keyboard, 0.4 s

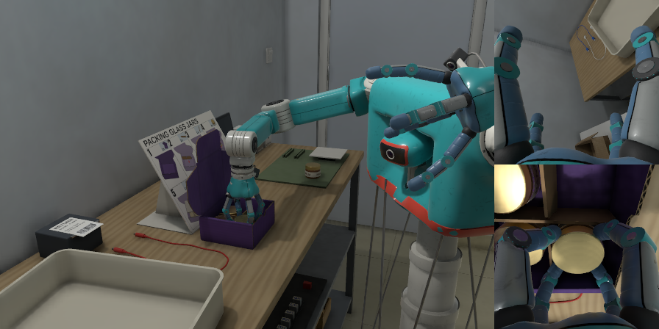R -25 526 1086, -1 100 -1, 37 -1 -93, 48, tips 0 -30 123, 32 0 123, 0 32 123, -30 0 123. L 178 137 529, -92 37 12, 25 32 91, 126, tips 0 73 123, 73 0 123, 0 -73 123, -73 0 123. Base. Camera 584, -1 32 95, 100 3 0

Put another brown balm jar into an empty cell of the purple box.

R> f8 w2 x15
